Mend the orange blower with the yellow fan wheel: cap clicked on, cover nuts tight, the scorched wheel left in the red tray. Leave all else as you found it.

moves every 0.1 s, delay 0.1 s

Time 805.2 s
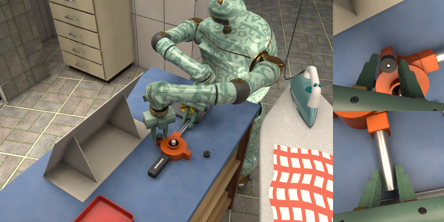C541 R523724484470583453415499552024e495671566 L496715458500600499599500516033e566670475

L501499500500554500500
L500499501500554501500
L500499501500554501500
L501499500500554500500
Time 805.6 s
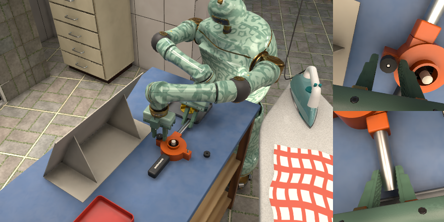C541 R523724484470583453415499552024e495671566 L496715458500600499581500441033e566668475

L500499500500554500500
L500499501500554500500
L501499501500554500500
L501499501500554500500
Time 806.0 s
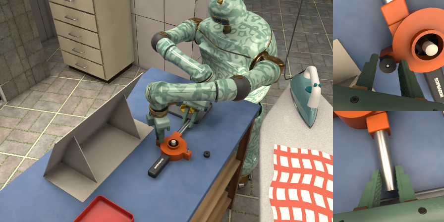C541 R523724484470583453415499552024e495671566 L496715458500600499514499401033e566666476

L500499500500555500500
L500499501500554500500
L500499501500554500500
L501499500501554500500
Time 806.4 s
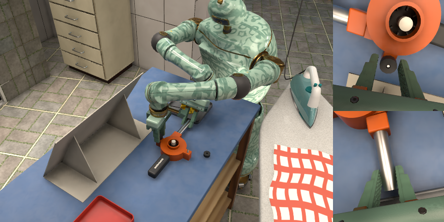C541 R523724484470583453415499552024e495671566 L496715458500600499439499421033e566665476

L501499500501554500500
L501500500500554500500
L501500501500551500500
L500499501500532500500
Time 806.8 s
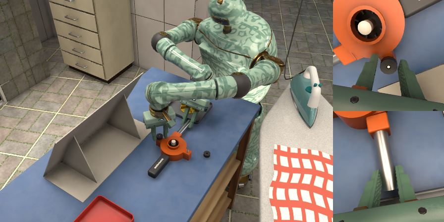C541 R523724484470583453415499553024e495671566 L496716458500600499401500486033e566664476

L500499501500512500500
hold
L501499500500500500467
hold
